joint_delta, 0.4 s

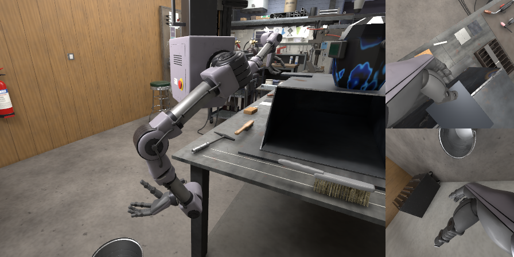R joints -61 5 92 -156 107 -165, -295 -107 545, -84 34 41, -42 6 -91, 96, tips 15 -12 123, 26 105 124, 5 106 125, -16 106 122, -40 102 103. L joints 72 11 63 7 -111 122, 720 368 957, 66 -46 -59, 20 -64 74, 29, tips 15 -25 125, 22 -69 126, 5 -68 125, -13 -69 122, -33 -70 109. Torso joints 412. Base. Camera -315 -867 1097, 30 89 -35, 95 -32 0

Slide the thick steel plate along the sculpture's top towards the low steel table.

R501503501503501502500 L558425388387500541500t500500500i500500500r500500500l500500500 B500500501
